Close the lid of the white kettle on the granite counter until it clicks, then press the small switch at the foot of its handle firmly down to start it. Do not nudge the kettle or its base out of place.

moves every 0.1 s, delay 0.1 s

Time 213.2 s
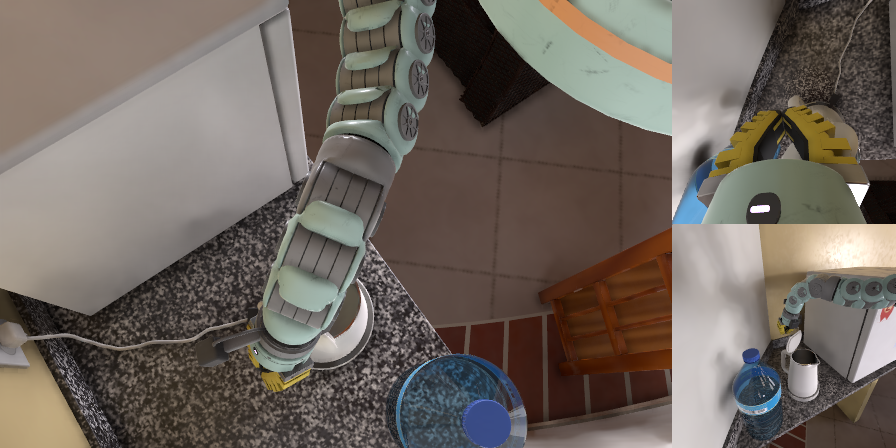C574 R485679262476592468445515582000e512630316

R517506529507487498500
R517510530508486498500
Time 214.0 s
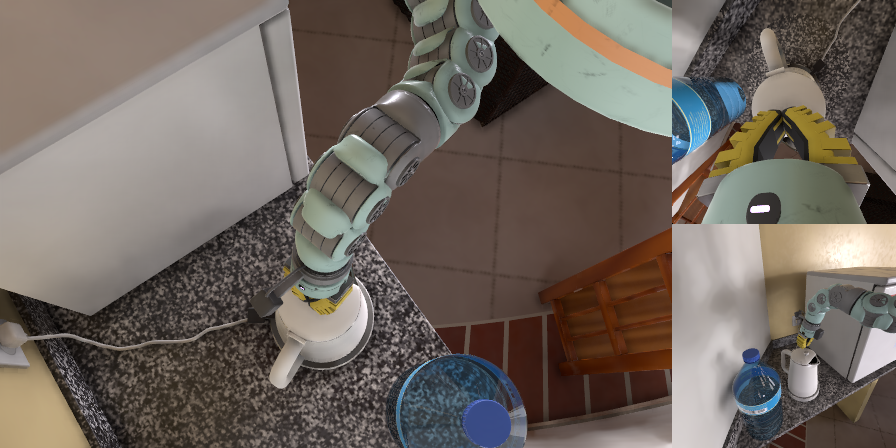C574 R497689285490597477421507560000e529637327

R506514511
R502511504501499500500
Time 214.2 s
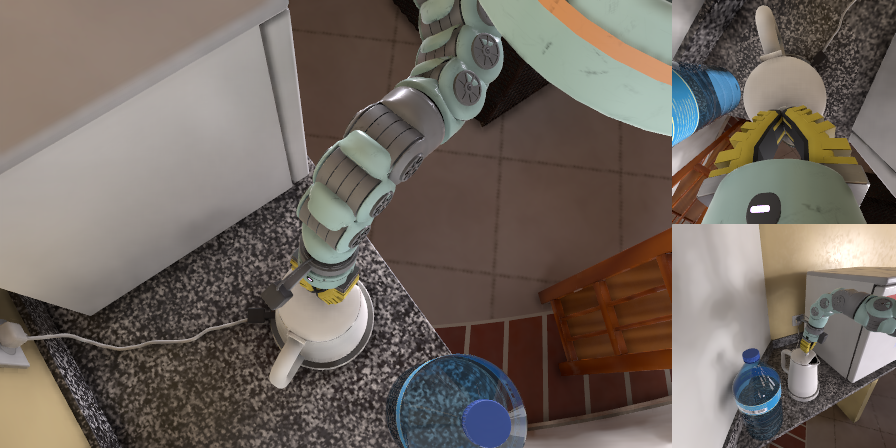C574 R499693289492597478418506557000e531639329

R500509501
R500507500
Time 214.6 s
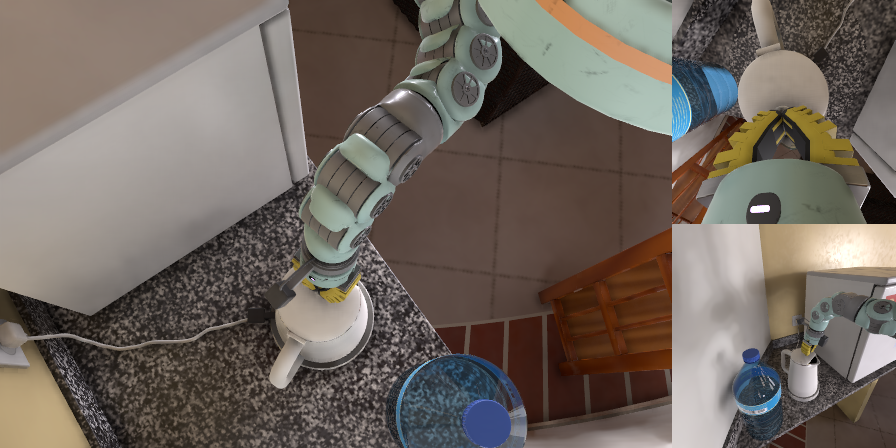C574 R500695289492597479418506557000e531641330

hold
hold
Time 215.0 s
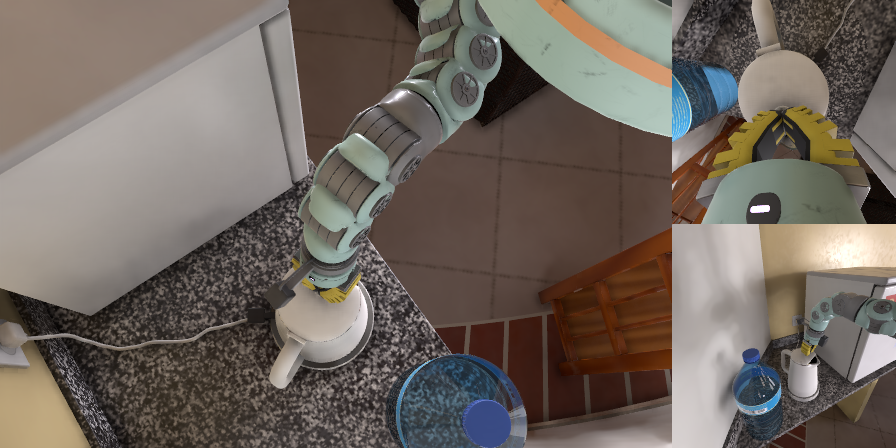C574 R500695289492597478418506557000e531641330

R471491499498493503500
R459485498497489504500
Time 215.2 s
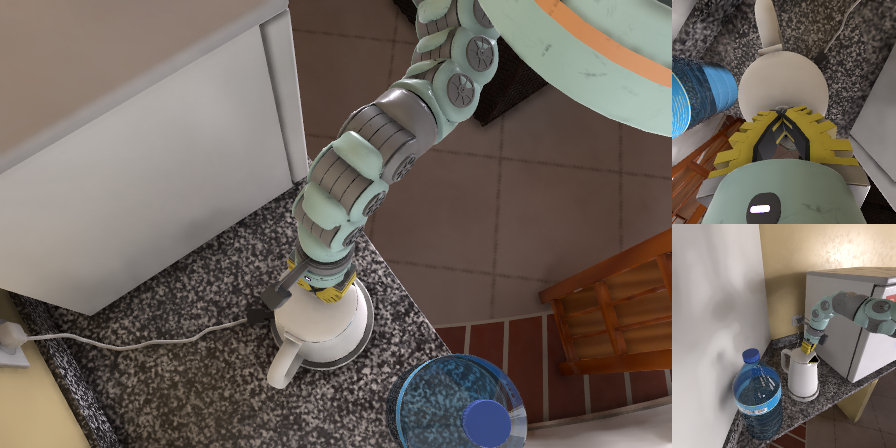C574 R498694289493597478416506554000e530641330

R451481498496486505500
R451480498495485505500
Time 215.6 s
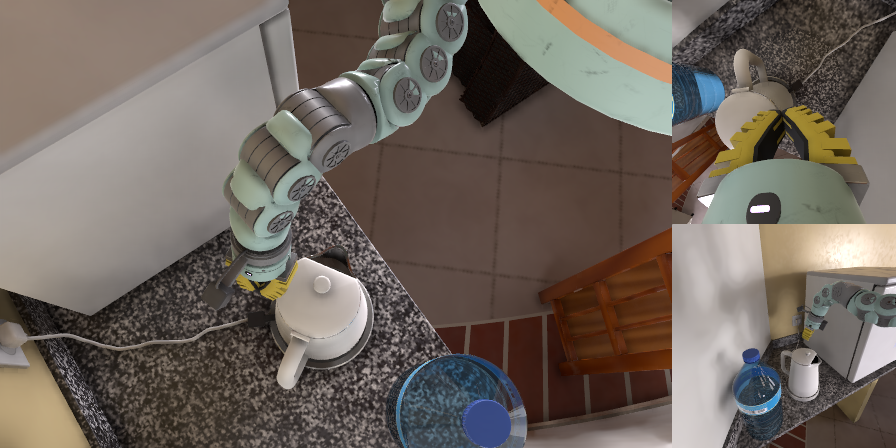C574 R480688288492595471407503537000e515639329

R469491499497488503500
R481494500498493502500
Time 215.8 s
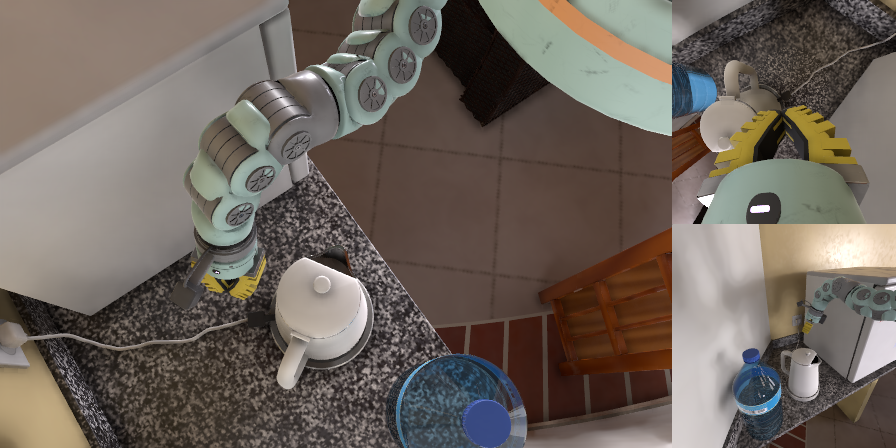C574 R468684287492594466403501524000e506638329

R492497499498497501500
R498500499499499500500
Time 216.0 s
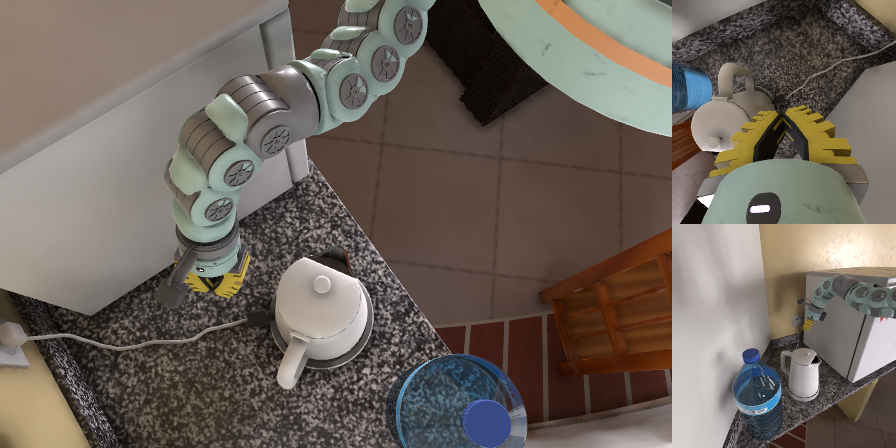C574 R465683287492593464402500520000e502637330

hold
hold
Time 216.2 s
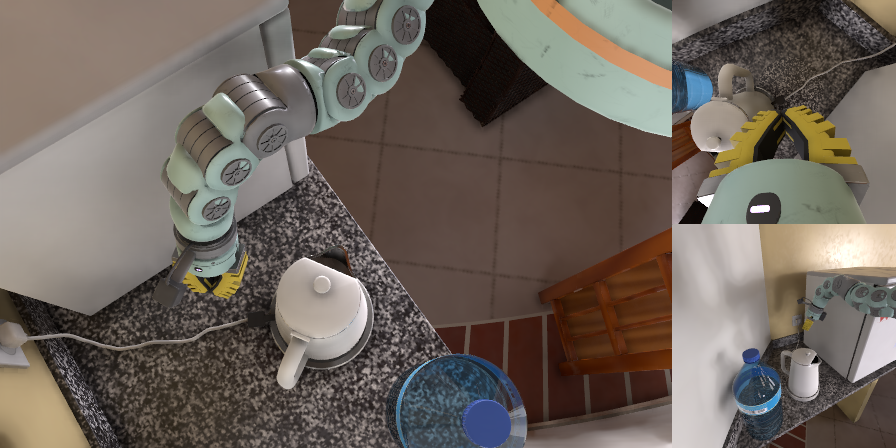C574 R465683287493593464402500520000e501637330

hold
R500503500
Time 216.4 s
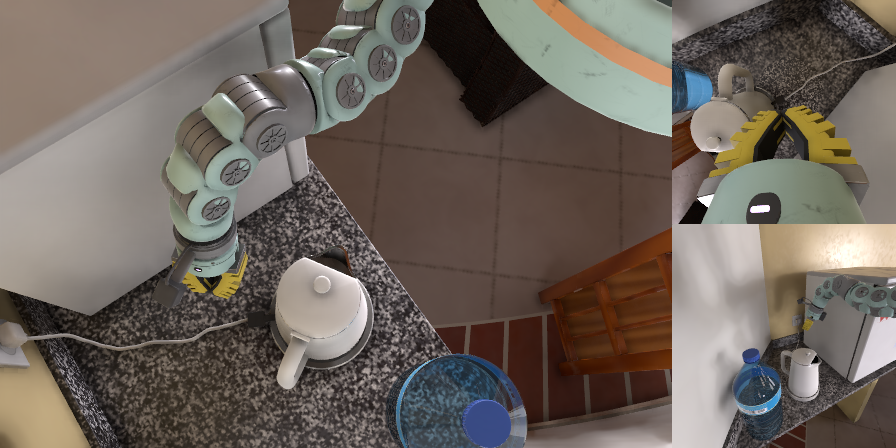C574 R465683287493593464402500520000e501637330

R500508500e501507500
R500513501e501513500
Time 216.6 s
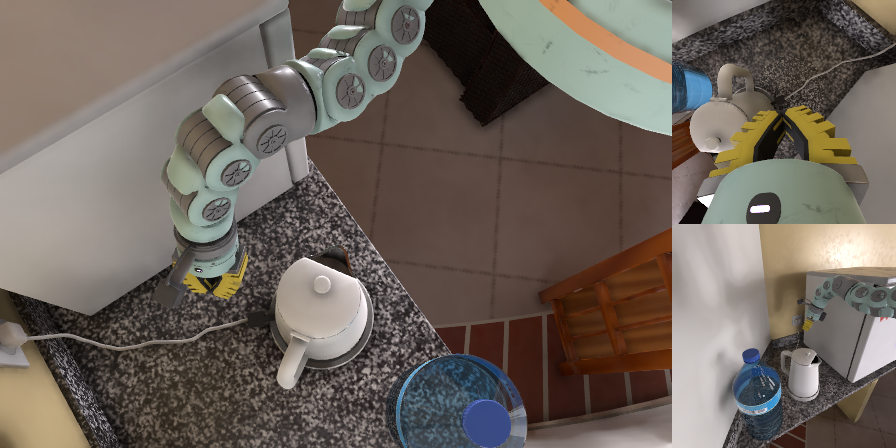C574 R465684287493593464402500520000e501637330

R501518501e501518500
R500522500e500521500
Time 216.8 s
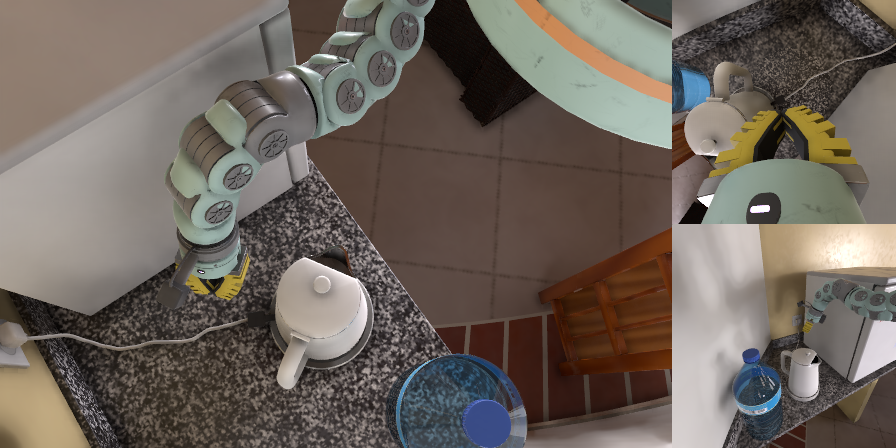C574 R465687287493593464402500520000e501640330

R500527500e499524501
R500525500e500523501
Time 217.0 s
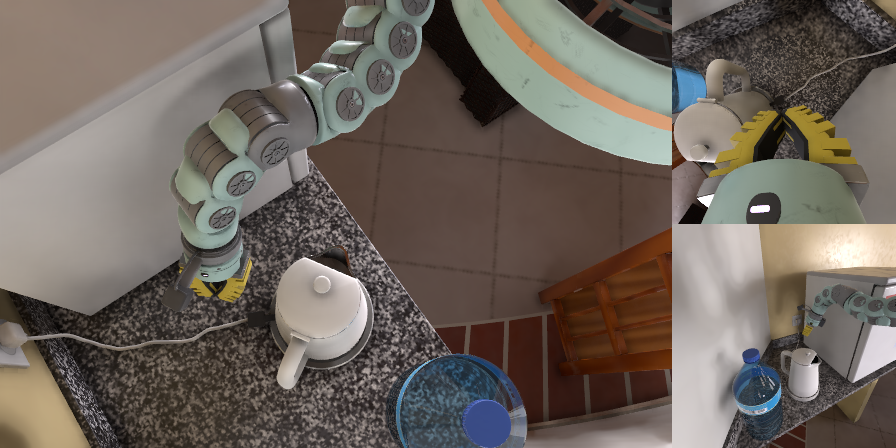C574 R465692287493593464402500520000e501644330

R500521500e500521500
R500521500e500521500
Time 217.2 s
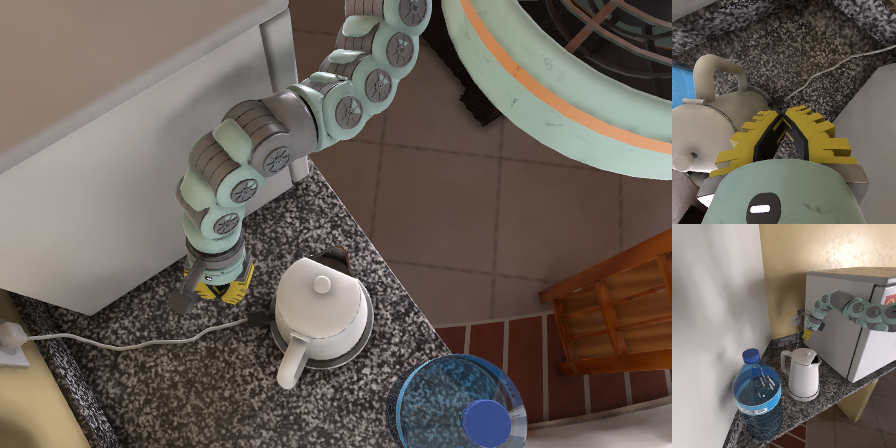C574 R465697287493593464402500520000e501649331

R500521500e500521500
R500521500e500521500
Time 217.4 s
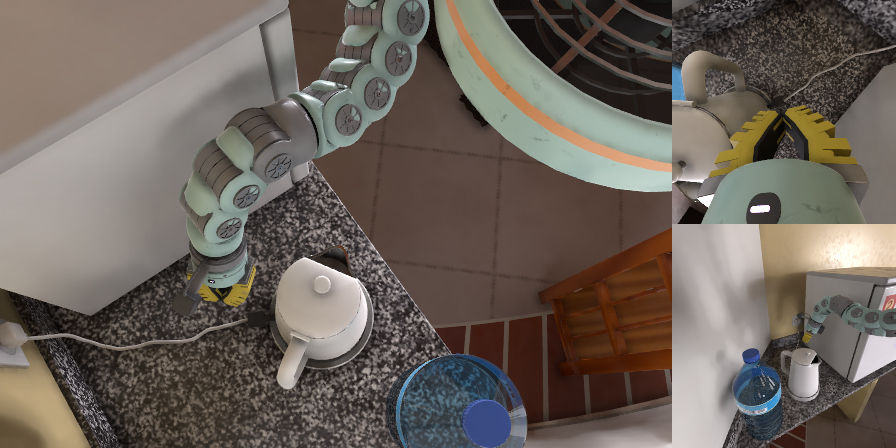C574 R465701287493593464402500520000e501654331

R500519500e501521500
R500521501e501521500
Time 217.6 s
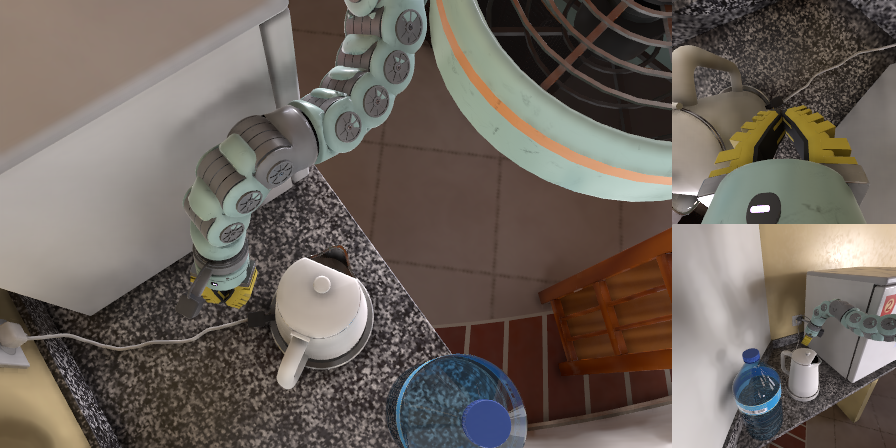C574 R465706287493593464402500520000e501658331

R500522500e500521500
R500522500e500522500
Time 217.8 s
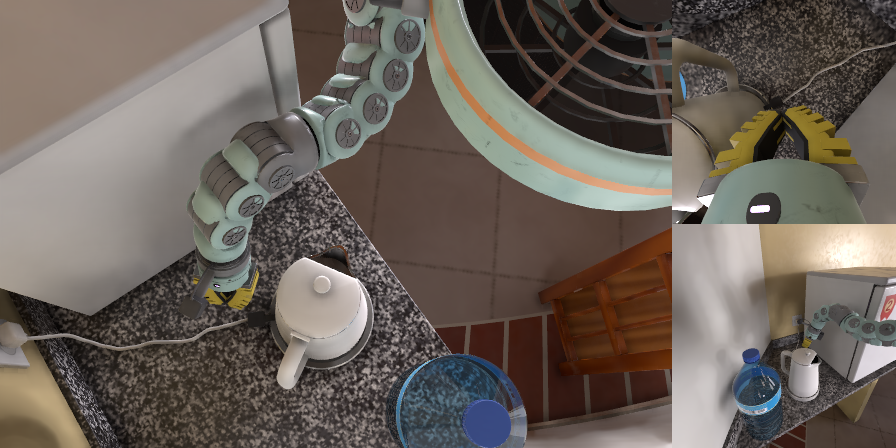C574 R465710287492593464402500520000e501663331

R500521500e500522500
R500521500e500521500
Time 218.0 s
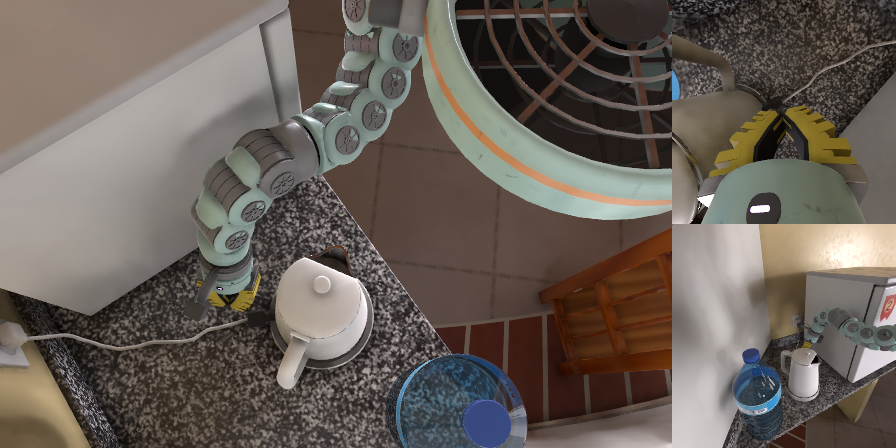C574 R465716287493593464402500520000e501667331

R500521500e500520500
R500521500e500521500
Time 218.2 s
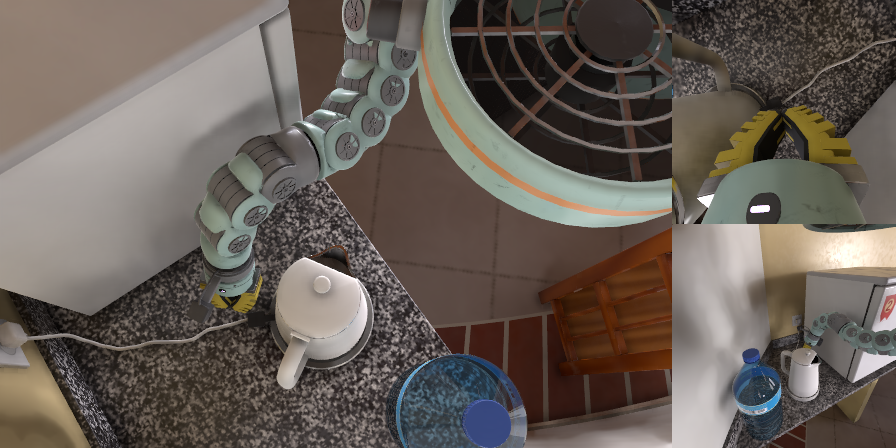C574 R465720287493593464402500520000e501672331

R500521500e500521500
R500521500e500521500
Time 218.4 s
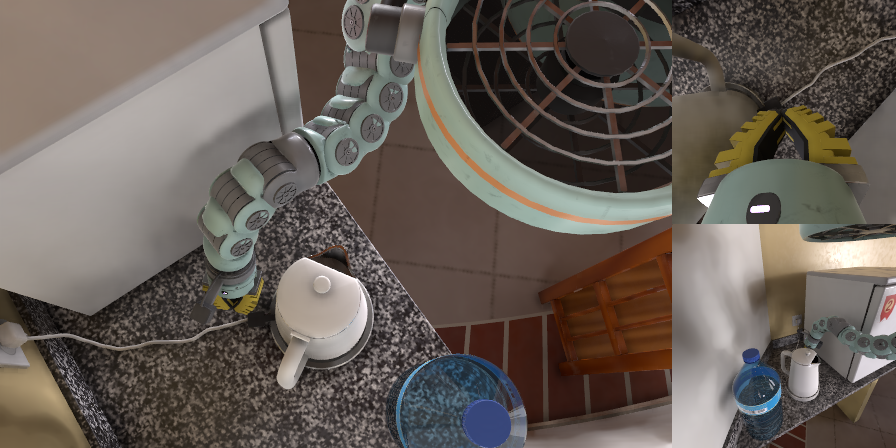C574 R465725287493593464402500520000e501676331

R500520500e500521500
R500519500e501520500
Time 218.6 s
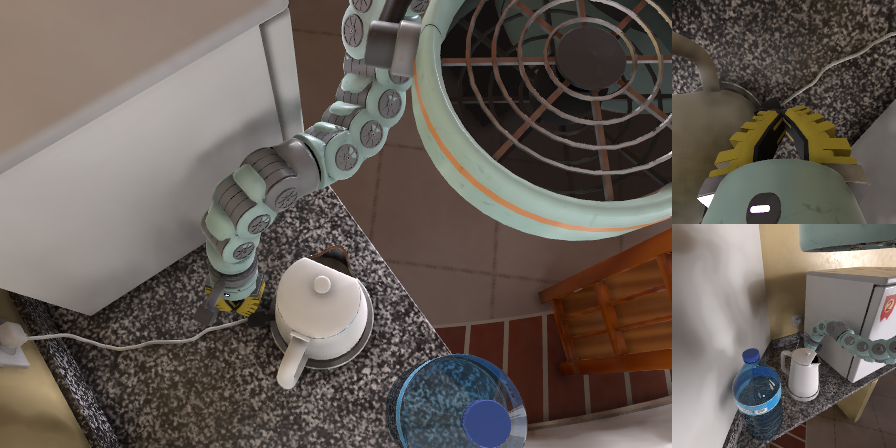C574 R465728287493593464402500520000e501681331

R500515500e501518499
R500511500e501513498
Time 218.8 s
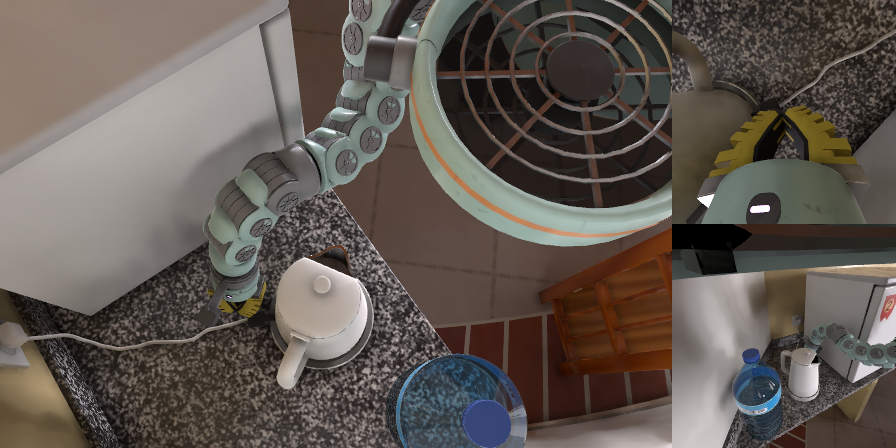C574 R465733287493593464402500520000e501685331

Re501507499
hold
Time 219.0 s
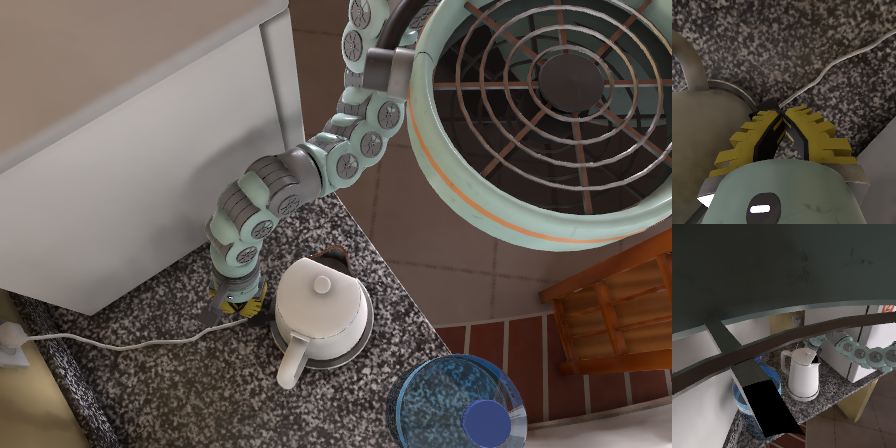C574 R465735287493593464402500520000e501688330

hold
hold
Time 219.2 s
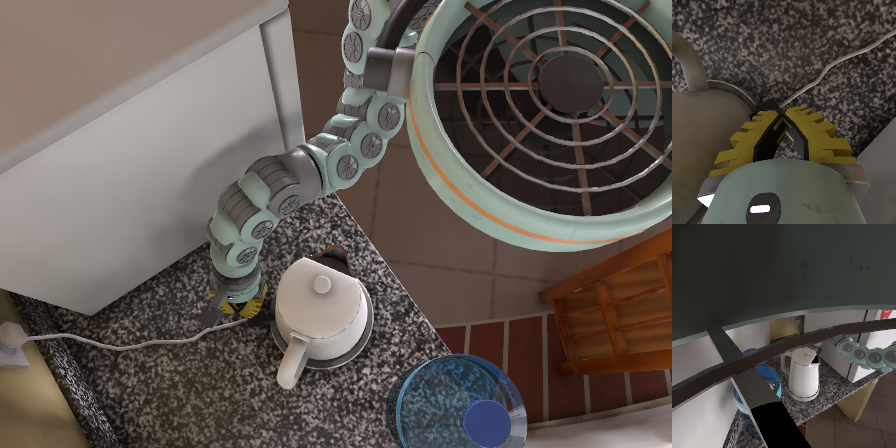C574 R465735287493593464402500520000e501689330

hold
R501507499
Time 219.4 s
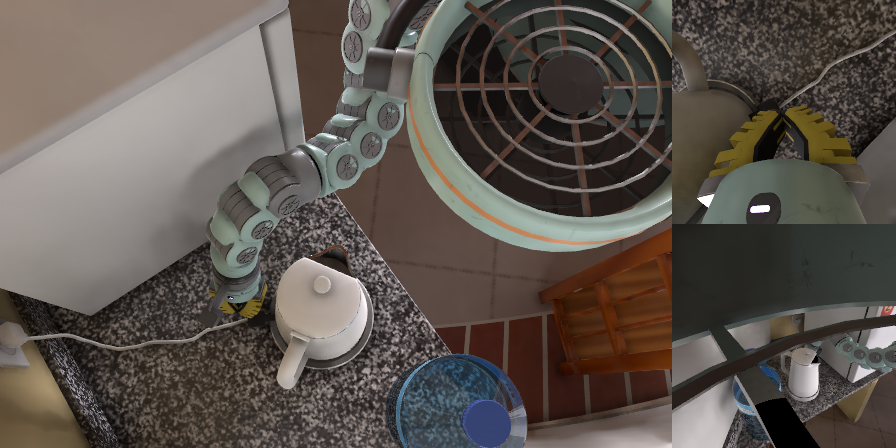C574 R465735287493593464402500520000e501689330

R501513498
R502519498
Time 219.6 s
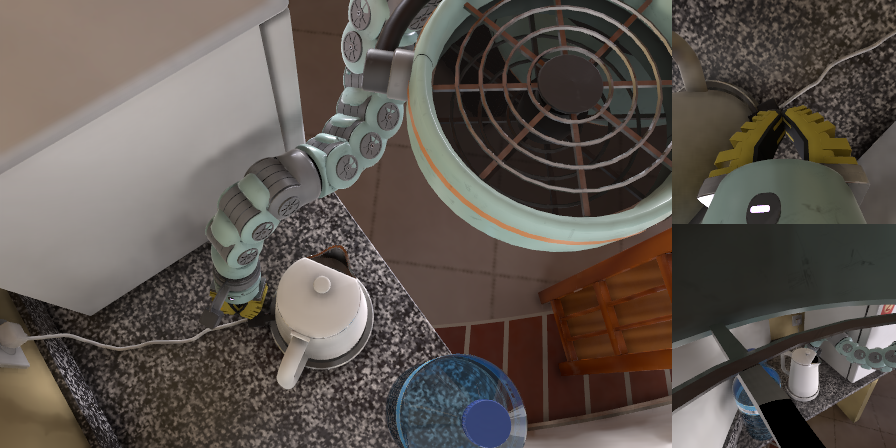C574 R465736287493593464402500520000e501689330

R502520498
R502518498
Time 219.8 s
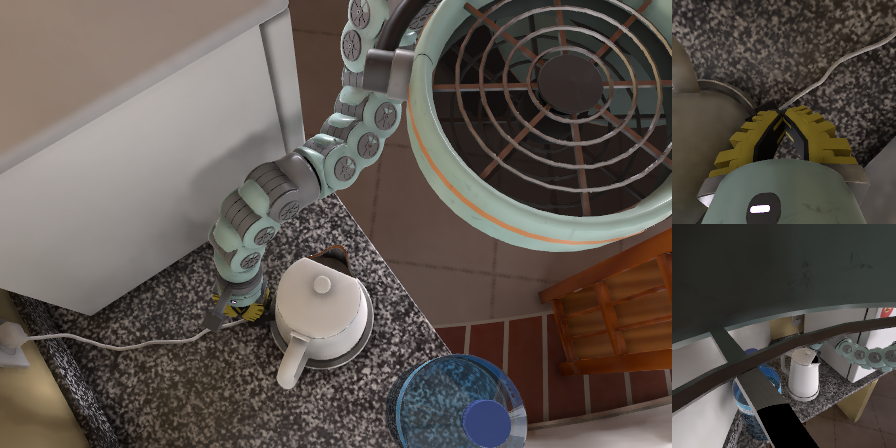C574 R465741286493593464402500520000e500691331

R501514499
R500511500
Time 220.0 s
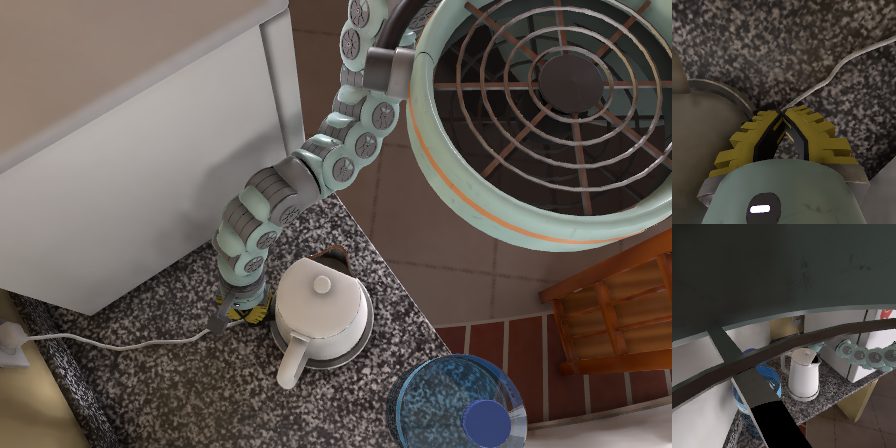C574 R466745286493593464402500520000e500692331

R500510499
hold
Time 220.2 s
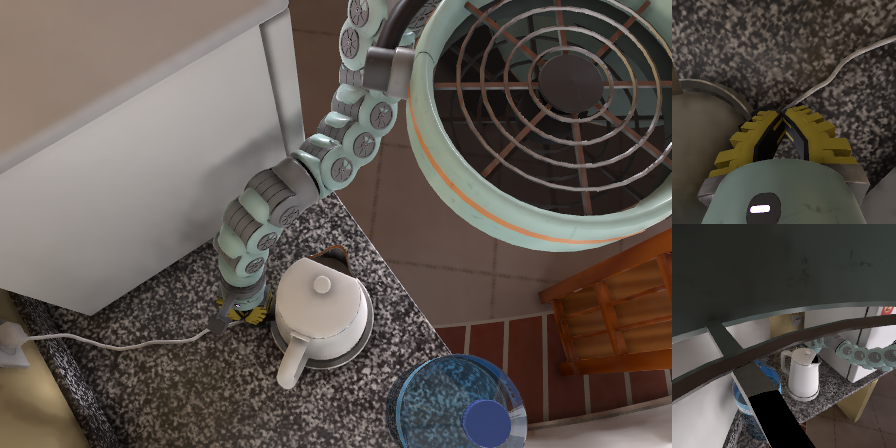C574 R466747286493593464402500520000e499693332

hold
hold
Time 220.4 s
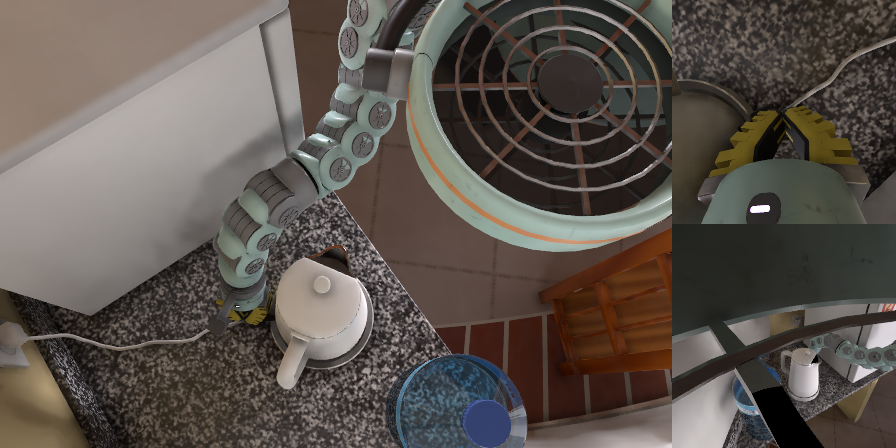C574 R466747285493593463402500520000e499694332

R500498500501500501540
R500491501501501503540
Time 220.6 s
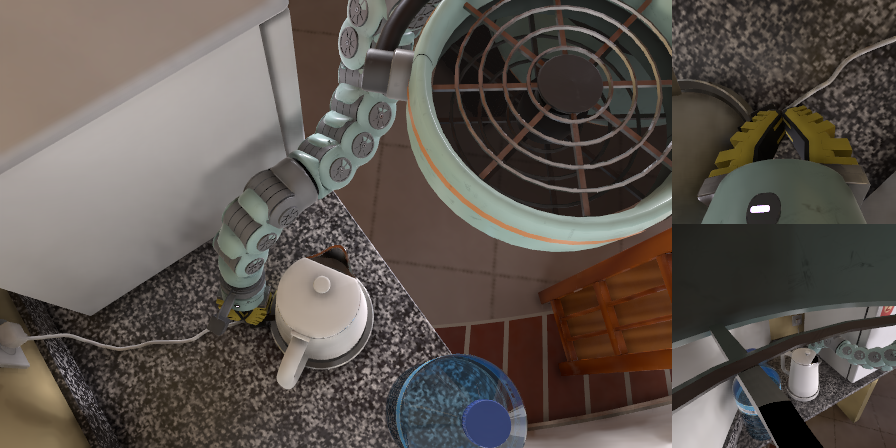C574 R466747285493593464402500520000e499694332

R497479501502502505540
R494468501503502506540
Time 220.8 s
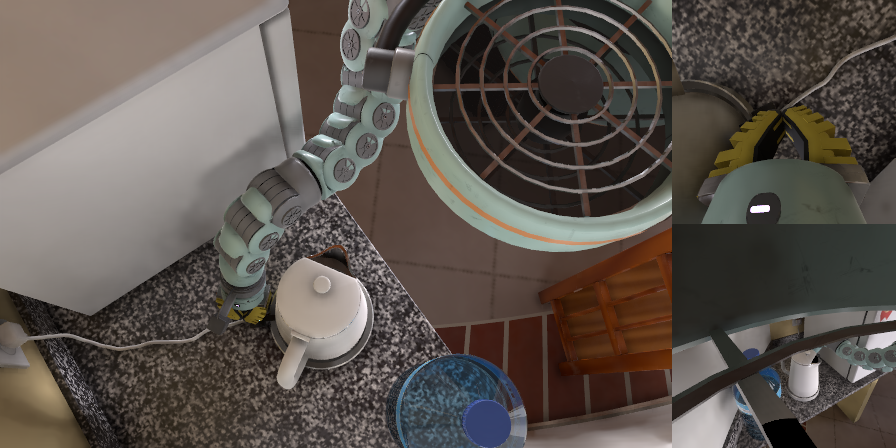C574 R466744286490593465402498521000e500693332

R487460501503503506540
R482457502503503506540
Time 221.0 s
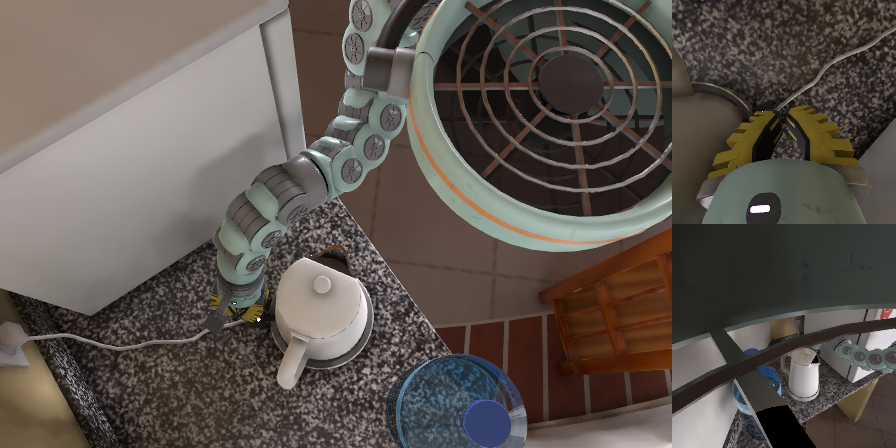C574 R464737286485593467403493522012e502691330

R480460504504503506540
R480465503503502506540
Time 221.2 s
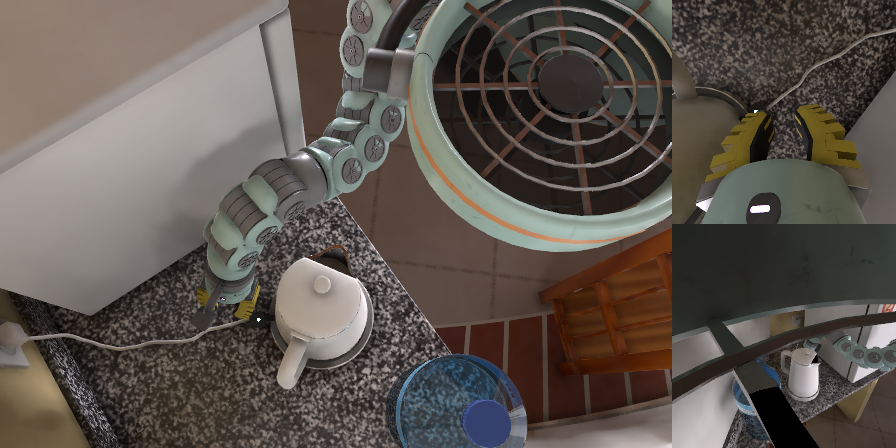C574 R459728287480593469404488524030e502687328

R486477503502501503540
R490485501501501502540
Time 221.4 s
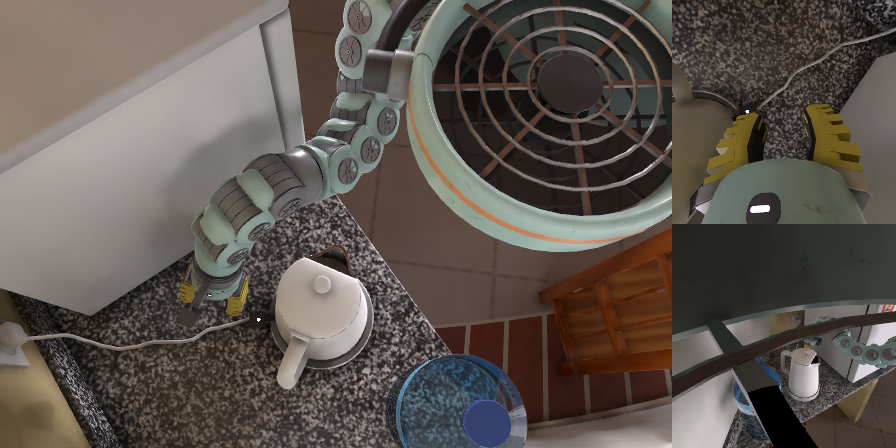C574 R456721288476593471405484525047e500683326

R495493501501501501536
hold
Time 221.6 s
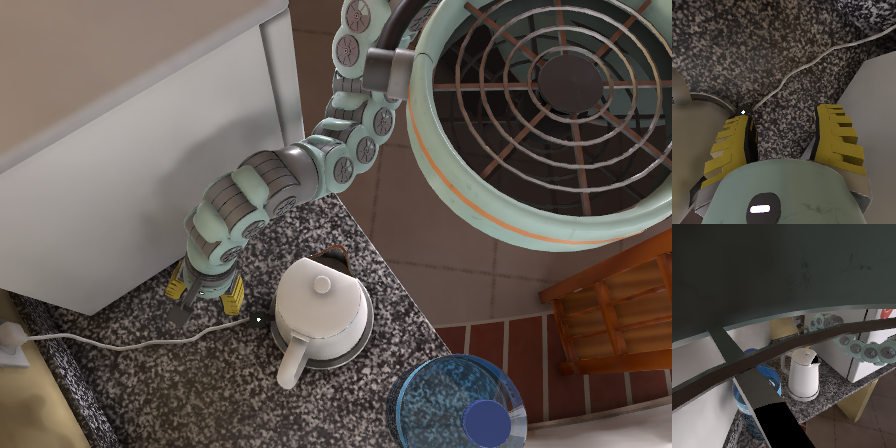C574 R454719288476593472405483526060e498681326

hold
R501501500
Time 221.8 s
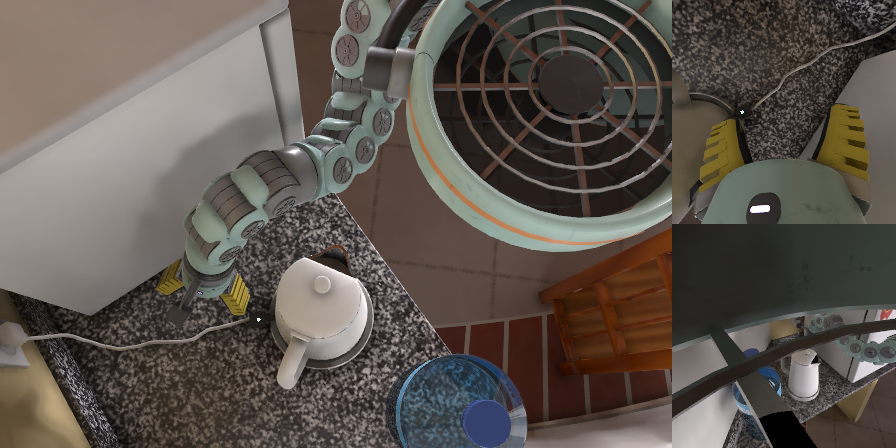C574 R454718288475593472405482526080e498681326

hold
hold
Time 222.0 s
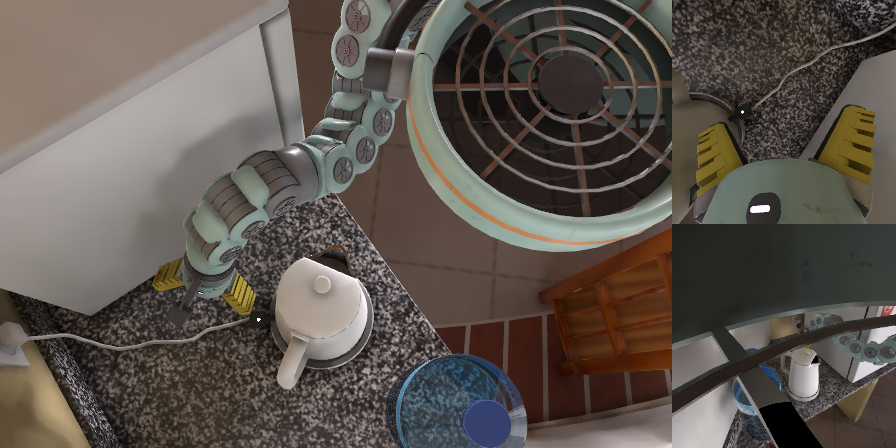C574 R454718288475593472405482526087e498681326

hold
hold
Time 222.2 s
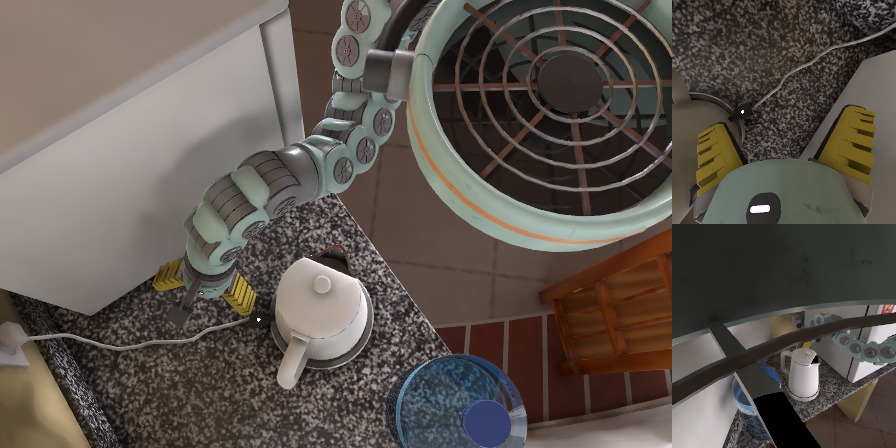C574 R454719288475593472405482526087e498681326

hold
hold
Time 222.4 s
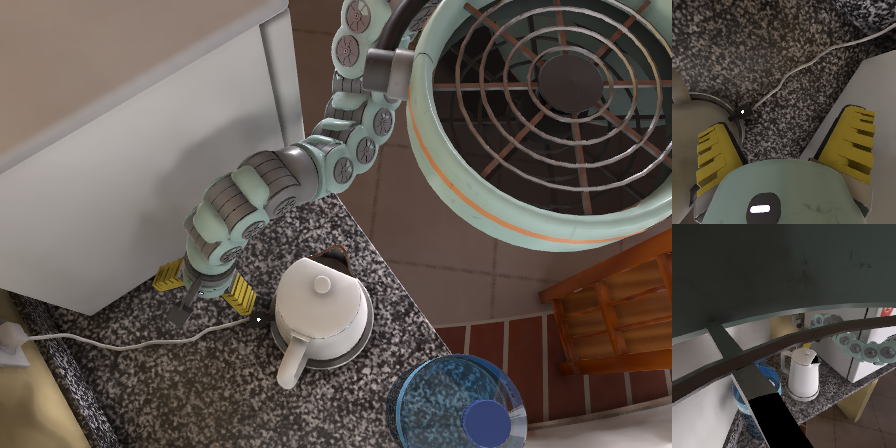C574 R454719288475593472405482526087e498681326

hold
hold
